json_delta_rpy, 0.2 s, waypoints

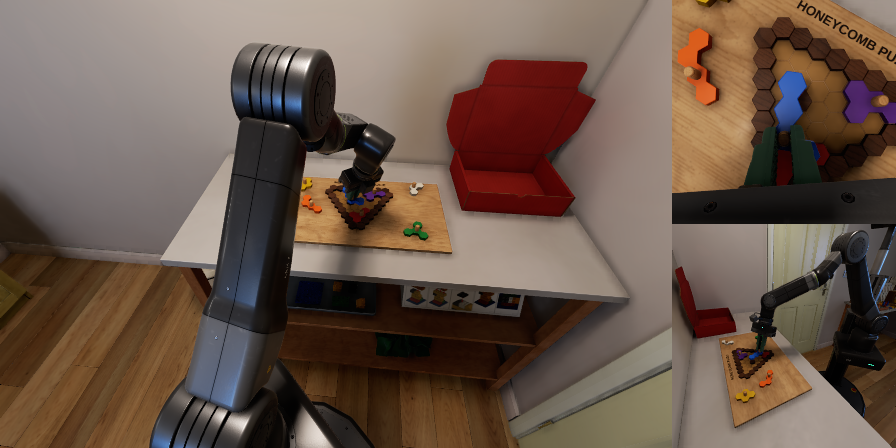R 381 -556 84, 37 -7 -92, -20 -98 0, 11. Camera -108 -57 656, 53 -47 -71, -66 -75 0

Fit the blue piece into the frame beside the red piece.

{"arm": {"position": {"x": 2.9, "y": 4.3, "z": -11.9}, "rotation": {"roll": 0.1, "pitch": 0.0, "yaw": 7.0}, "grip": 0.00}}
